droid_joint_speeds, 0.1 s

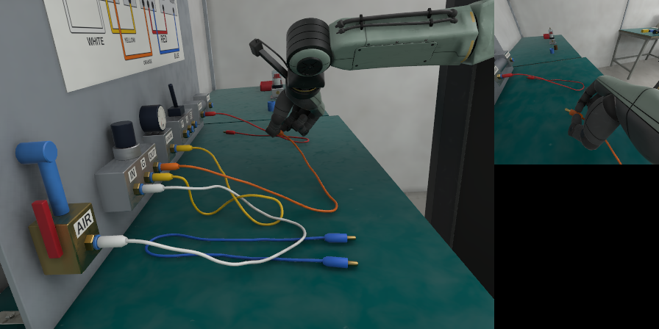R joints 51 -16 106 -45 -84 135, 164 -367 68, 14 -54 -83, -99 -16 -7, 0, tips 23 44 128, 25 68 130, 8 54 76, -13 52 67. Torso joints 779. Base. Camera 721 157 280, -62 -71 -34, -73 68 -8

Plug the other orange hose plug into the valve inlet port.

[0.36, 0.20, 0.00, 0.48, 0.73, -1.44, 1.00, 0.000, 0.000, 0.000, 0.000, 0.000, 0.000, 0.000, 0.000, 0.000, 0.000, 0.000, 0.000, 0.000, 0.000, 0.000, 0.00]
